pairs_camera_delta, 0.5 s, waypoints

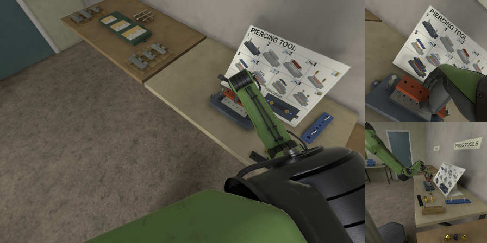R 269 -113 800, 1 51 86, 70 -62 36, 32, tips 14 21 124, 23 68 125, 5 68 125, -10 43 56. Base. Camera 740, 0 -51 -86

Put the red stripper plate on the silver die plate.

position x=+0 y=+9 z=+15 rotation rx=+0.2 ry=-0.2 rz=-0.1 grip=-14 thumb thumb_x=+4 thumb_y=+39 thumb_z=-15 index index_x=-2 index_y=-21 index_z=-7 middle middle_x=+0 middle_y=-19 middle_z=-8 ring ring_x=+0 ring_y=+0 ring_z=+0 | base forward=+0 left=+0 turn_left=+0.0
